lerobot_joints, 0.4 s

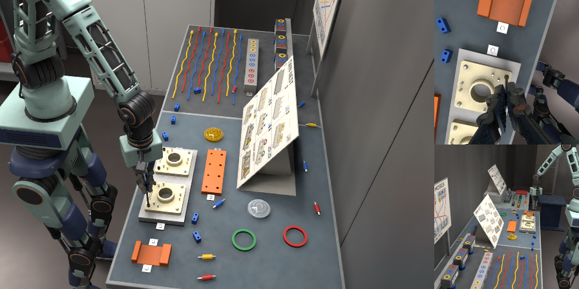R joints 40 22 11 125 -8 34 -143, 361 -199 135, 0 0 -100, -88 -48 0, 4. Torso joints 452. Base. Camera 589 -889 1001, -4 71 -70, 99 9 4
{"j1.pos": 40.3, "j2.pos": 22.2, "j3.pos": 10.7, "j4.pos": 124.6, "j5.pos": -7.5, "j6.pos": 34.0, "j7.pos": -143.1, "grip.pos": 3, "t1.pos": 452.2, "forward.pos": 0.0, "left.pos": 0.0, "turn_left.pos": 0.0}

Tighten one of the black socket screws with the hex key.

{"j1.pos": 34.0, "j2.pos": 22.3, "j3.pos": 3.4, "j4.pos": 124.7, "j5.pos": -2.5, "j6.pos": 33.3, "j7.pos": -116.5, "grip.pos": 0, "t1.pos": 452.1, "forward.pos": -0.2, "left.pos": -0.1, "turn_left.pos": 0.0}
